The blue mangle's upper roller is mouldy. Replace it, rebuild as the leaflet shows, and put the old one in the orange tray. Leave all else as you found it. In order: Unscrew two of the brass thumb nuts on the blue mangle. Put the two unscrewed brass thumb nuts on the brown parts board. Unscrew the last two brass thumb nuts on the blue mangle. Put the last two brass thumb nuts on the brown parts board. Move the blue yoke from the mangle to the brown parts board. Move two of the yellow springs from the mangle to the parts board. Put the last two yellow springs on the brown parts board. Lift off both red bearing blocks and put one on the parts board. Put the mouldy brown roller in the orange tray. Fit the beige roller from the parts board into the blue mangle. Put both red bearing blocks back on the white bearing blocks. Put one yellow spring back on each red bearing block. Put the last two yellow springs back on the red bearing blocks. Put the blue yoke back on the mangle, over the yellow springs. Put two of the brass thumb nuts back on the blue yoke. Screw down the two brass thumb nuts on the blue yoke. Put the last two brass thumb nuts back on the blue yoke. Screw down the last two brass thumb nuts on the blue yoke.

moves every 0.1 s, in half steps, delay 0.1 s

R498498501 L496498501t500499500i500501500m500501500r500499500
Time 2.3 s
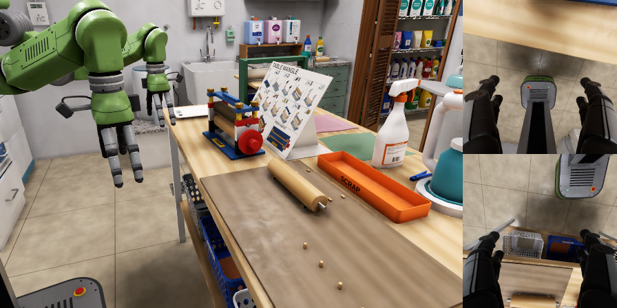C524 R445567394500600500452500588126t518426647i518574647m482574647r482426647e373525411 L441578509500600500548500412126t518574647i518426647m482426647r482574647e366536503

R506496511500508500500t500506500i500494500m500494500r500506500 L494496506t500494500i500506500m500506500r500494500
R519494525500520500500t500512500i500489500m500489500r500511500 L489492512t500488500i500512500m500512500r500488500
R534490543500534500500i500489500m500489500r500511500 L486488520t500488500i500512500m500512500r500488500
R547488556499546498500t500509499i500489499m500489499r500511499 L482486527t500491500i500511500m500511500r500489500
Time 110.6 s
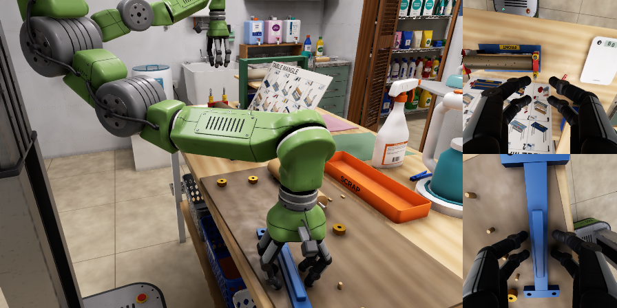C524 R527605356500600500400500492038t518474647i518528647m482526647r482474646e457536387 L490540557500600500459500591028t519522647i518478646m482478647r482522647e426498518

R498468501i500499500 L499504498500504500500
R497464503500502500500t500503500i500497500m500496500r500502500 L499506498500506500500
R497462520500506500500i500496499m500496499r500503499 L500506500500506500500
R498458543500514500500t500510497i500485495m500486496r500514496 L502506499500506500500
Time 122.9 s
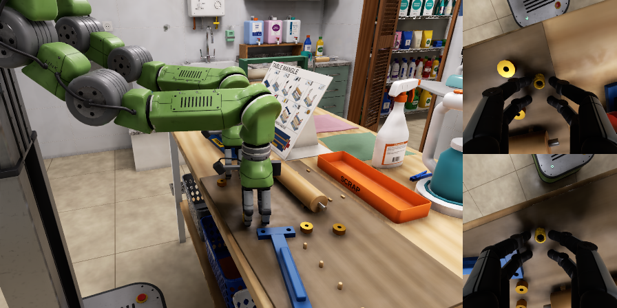C524 R514604400500600500497500600026t518479646i518521646m482521646r482479646e437535401 L503604455500600500497500600026t519521647i518479646m482479646r482521646e430530479

R497498503 L497498503
hold
hold
R498484501e500484500 L498484501e504482499
R498470501 L498470501
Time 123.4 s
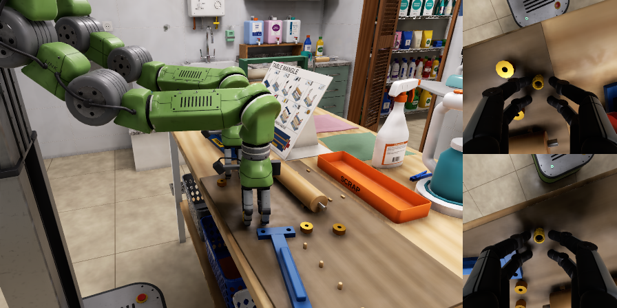C524 R514604400500600500497500600026t518479646i518521646m482521646r482479646e437535401 L503604455500600500497500600026t519521647i518479646m482479646r482521646e430530479

R498460501 L498460501
R494456502t500499500i500501500m500501500r500499500 L495460504t500501500i500499500m500499500r500501500
R496444512 L496446512
R496438525 L493436524
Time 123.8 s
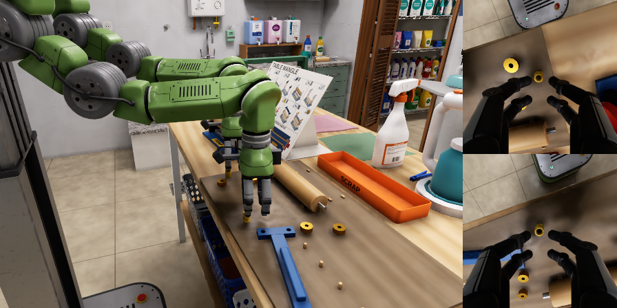C524 R514596400501600500497500600026t518479646i518521646m482521646r482479646e436531401 L503596455501600500497500600026t519521647i518479646m482479646r482521646e429527479

R498426541 L491424541
R498416554 L488416557
R496410561 L487410564
R494410561e517472511 L487410564
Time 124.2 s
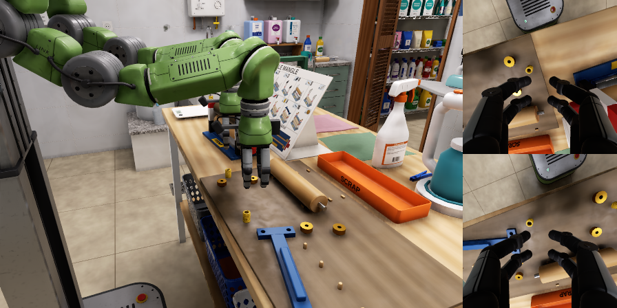C524 R514581408501600500497500600028t518478646i518522646m482521646r482478646e437525403 L502581463501600500497500600028t519522647i518478646m482478646r482522646e426523483

R497412563e524480513 L487410564
R499414564e529480515 L487414566
R497428575e531478521 L485430577
R497446588e528470524 L483450591
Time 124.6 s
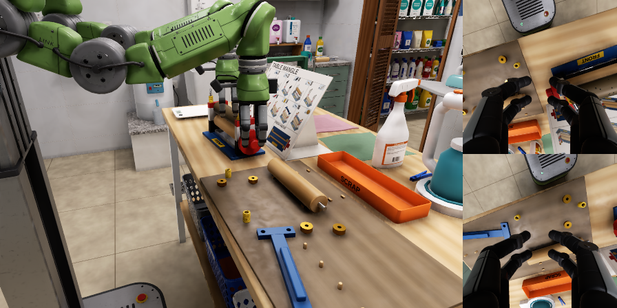C524 R513562421501600500497500600028t518478646i518522646m482522646r482478646e440520405 L499562477501600499497501600028t519522647i518478646m482478646r482522646e424515488

R497470601 L479472603
R495488606 L479492609
R495496608 L480500611
R495498608 L479500609
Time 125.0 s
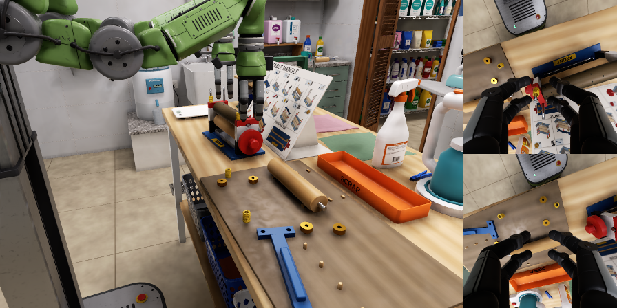C524 R513555442500600500497500600028t518478646i518522646m482522646r482478646e445515412 L495555498501600499497501600028t519522647i518478646m482478646r482522646e420511495

R495500608 L478500607
R497500605 L478498607
R497498605 L478498607
R497498605 L480498605
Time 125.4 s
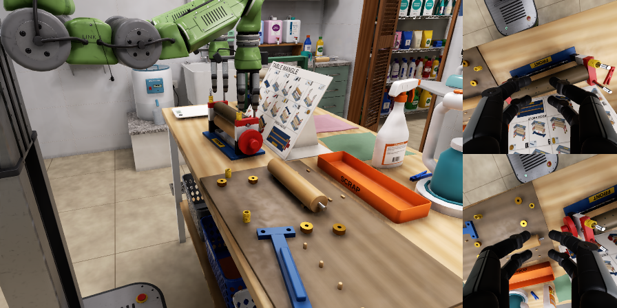C524 R512555465500600499497501600028t518478646i518522646m482522646r482478646e452512422 L491555521500600499497501600028t519522647i518478646m482478646r482522646e419510502

R496500603e529490560 L480500600
R497502594e526490556 L482502593
R497506571e520496546 L485506573e507496521
R499508545 L489506546
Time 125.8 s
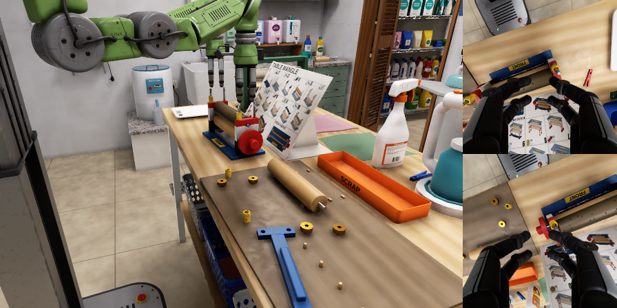C524 R512556487500600499497501600028t518478646i518522646m482522646r482478646e457508434 L487556543500600499497501600028t519522647i518478646m482478646r482522646e420509510

R498506518 L494504519
hold
hold
R501498496500502500500 L498498494
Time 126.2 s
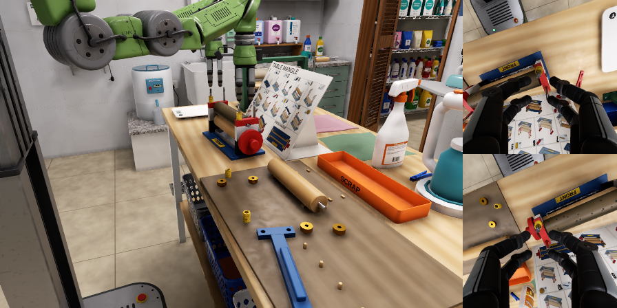C524 R512557493500600500497500600028t518478646i518522646m482522646r482478646e459508438 L486557550500600500497500600028t519522647i518478646m482478646r482522646e420509513

hold
hold
hold
hold
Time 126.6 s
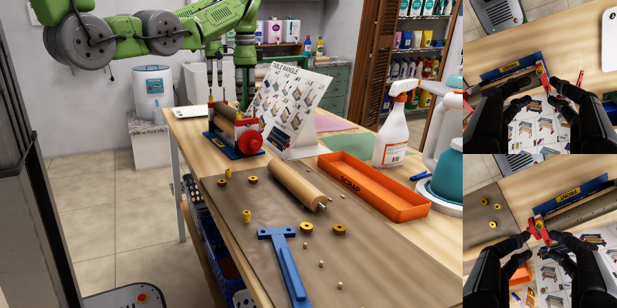C524 R512557493500600500497500600028t518478646i518522646m482522646r482478646e459508439 L486557550500600500497500600028t519522647i518478646m482478646r482522646e420509512

R498498494 L498498494
hold
hold
R499500496 L499498496
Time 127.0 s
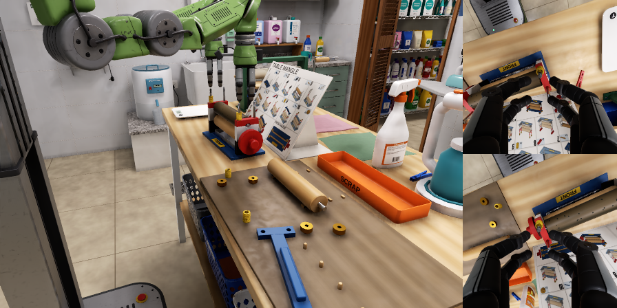C524 R512557493500600500497500600028t518478646i518522646m482522646r482478646e459508438 L486557550500600500497500600028t519522647i518478646m482478646r482522646e420509512

hold
L499498498
R499506498 L497504499
R499516496502498499500 L497516499
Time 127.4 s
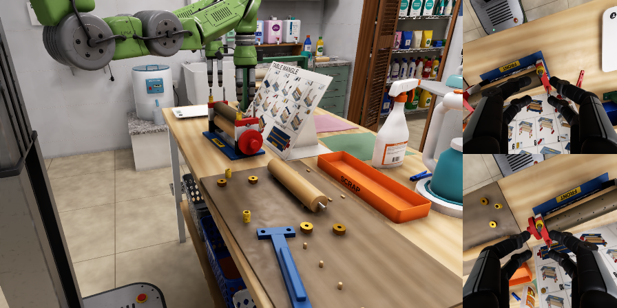C524 R512557493500600500497500600028t518478646i518522646m482522646r482478646e459508438 L486557550500600500497500600028t519522647i518478646m482478646r482522646e420509512

R499526496 L497526499
R499532496 L499532496
R497536497 L499534496
R499540496 L499540498
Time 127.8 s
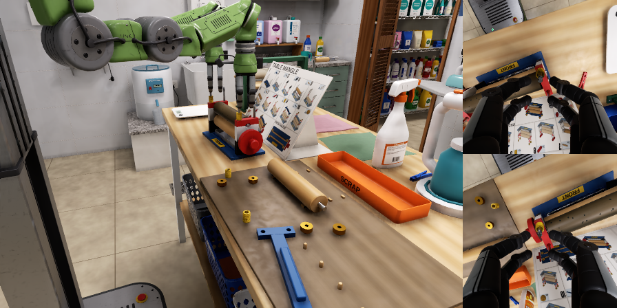C524 R512563493500600500496500600028t518478646i518522646m482522646r482478646e459511438 L486563550500600500497500600028t519522647i518478646m482478646r482522646e420512512

R499540498 L497540499
R499534498 L497534499
R497522499 L497522499
L499508498
